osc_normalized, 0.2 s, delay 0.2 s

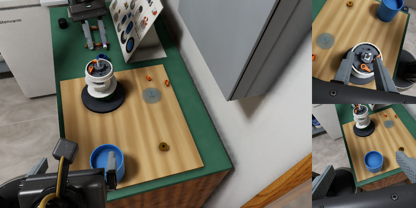R 452 -132 391, 2 76 -65, 100 0 3, 110. L 469 340 260, 20 -61 -76, -95 -32 0, 35. Camera 542 -329 837, 12 57 -81, 99 -12 6

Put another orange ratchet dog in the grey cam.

[0.000, 0.001, 0.000, 0.000, 0.000, 0.000, -1.00, 0.197, 0.040, 0.054, 0.071, 0.059, 0.369, 0.30]
